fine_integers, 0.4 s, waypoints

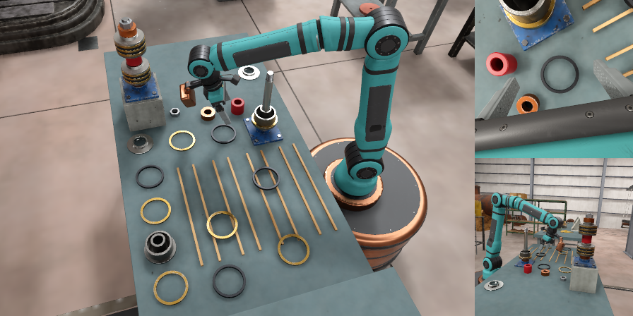R 591 -197 138, -36 10 -93, 28 96 0, 110. Camera 890 746 1111, -22 -58 -79, -95 30 4
59104,-19695,13779,-3917,-27287,-714,10982

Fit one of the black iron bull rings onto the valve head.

59539,-19660,10321,-10683,-25611,-2078,10981
